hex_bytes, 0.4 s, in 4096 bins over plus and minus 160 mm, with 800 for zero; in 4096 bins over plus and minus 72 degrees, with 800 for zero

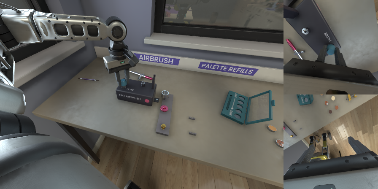R 393 94 24, 0 100 0, 85 0 -52, 110. L -82 314 399, 0 100 0, -87 0 -49, 27. Base. Head 31 45. Camera 409, 0 70 71, 100 0 0

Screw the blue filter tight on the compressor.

800800800800800800000800800800800800800AAE800800800800800
